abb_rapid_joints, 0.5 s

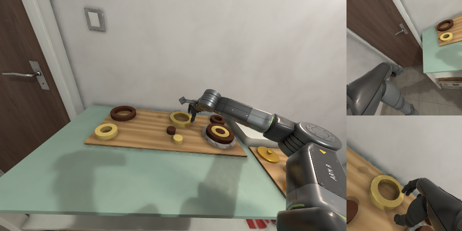R joints 120 73 -101 100 -129 68 -115, 602 -471 104, 22 -12 -97, 84 -48 25, 59, tips 15 10 125, 23 83 126, 6 83 126, -10 41 66, -22 39 60. L joints 26 125 31 100 122 -87 26, 374 351 377, 0 0 -100, -100 0 0, 96, tips 15 12 123, 21 -106 124, 4 -106 125, -13 -107 122, -28 -104 102. Torso joints 146. Base. Head -32 21. Camera 187 -50 443, 69 -50 -52, -52 -85 12
T_ROB_R: MoveAbsJ [119.9,72.5,-101.2,99.9,-129.1,67.6,-115.3], vmax, fine, tool0;
T_ROB_R: g_MoveTo 58.5;
T_ROB_R: Set_thumb [15.2,9.8,124.5];
T_ROB_R: Set_index [23.2,83.3,125.9];
T_ROB_R: Set_middle [6.4,83.3,125.5];
T_ROB_R: Set_ring [-9.8,40.7,65.5];
T_ROB_R: Set_little [-21.7,38.8,59.6];
T_ROB_L: MoveAbsJ [26.3,125.1,31.2,100.3,122.0,-87.2,26.2], vmax, fine, tool0;
T_ROB_L: g_MoveTo 96.0;
T_ROB_L: Set_thumb [15.0,12.0,123.1];
T_ROB_L: Set_index [21.1,-105.7,124.2];
T_ROB_L: Set_middle [4.0,-106.2,125.3];
T_ROB_L: Set_ring [-12.6,-106.9,121.5];
T_ROB_L: Set_little [-28.2,-104.4,102.2];
Set_torso [146.2];
Set_base [0.0,0.0,0.0];
Set_head [-32.0,20.7];

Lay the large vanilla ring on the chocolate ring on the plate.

T_ROB_R: MoveAbsJ [114.8,67.9,-102.3,98.4,-135.7,62.9,-108.8], vmax, fine, tool0;
T_ROB_R: g_MoveTo 58.6;
T_ROB_R: Set_thumb [15.4,9.2,124.5];
T_ROB_R: Set_index [23.2,83.1,125.9];
T_ROB_R: Set_middle [6.4,83.3,125.6];
T_ROB_R: Set_ring [-9.8,40.7,65.6];
T_ROB_R: Set_little [-21.5,38.7,59.6];
T_ROB_L: MoveAbsJ [26.3,125.1,31.2,100.4,122.0,-87.2,26.2], vmax, fine, tool0;
Set_base [0.0,0.1,0.0];
